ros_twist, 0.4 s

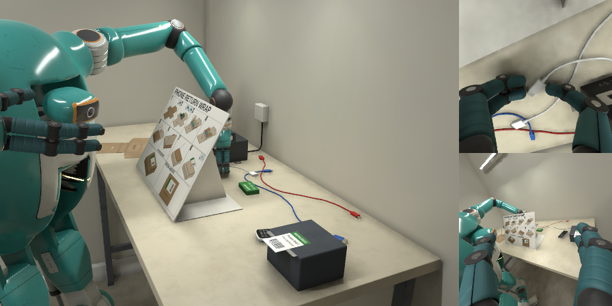R 364 -309 360, 26 96 -9, 92 -28 -27, 126, tips 0 -75 146, 12 74 147, -12 74 147. L 365 440 5, 2 6 -100, -29 95 5, 27, tips 0 23 129, 12 -21 131, -12 -22 131. Base. Camera 753 -762 497, -28 90 -32, 95 30 1

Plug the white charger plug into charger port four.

right_twist: {linear: {x: 0.000, y: 0.000, z: 0.000}, angular: {x: 0.00, y: 0.00, z: 0.00}}
right_gripper: {position: 0.126}
right_thumb: {thumb_x: 0.000, thumb_y: 0.000, thumb_z: 0.000}
right_index: {index_x: 0.000, index_y: 0.000, index_z: 0.000}
right_middle: {middle_x: 0.000, middle_y: 0.000, middle_z: 0.000}
left_twist: {linear: {x: -0.011, y: 0.002, z: 0.043}, angular: {x: -0.08, y: -0.15, z: -0.63}}
left_gripper: {position: 0.027}
left_thumb: {thumb_x: 0.000, thumb_y: 0.000, thumb_z: 0.000}
left_index: {index_x: 0.000, index_y: 0.000, index_z: 0.000}
left_middle: {middle_x: 0.000, middle_y: 0.000, middle_z: 0.000}
cmd_vel: {linear: {x: 0.000, y: 0.000}, angular: {z: 0.000}}
